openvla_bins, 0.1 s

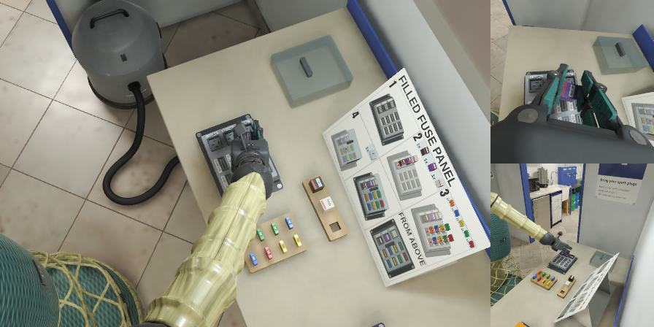R 5 -73 1263, -4 -49 87, 100 -1 4, 27. Camera 1297, 2 -34 -94

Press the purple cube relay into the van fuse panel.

124 125 129 128 123 114 2
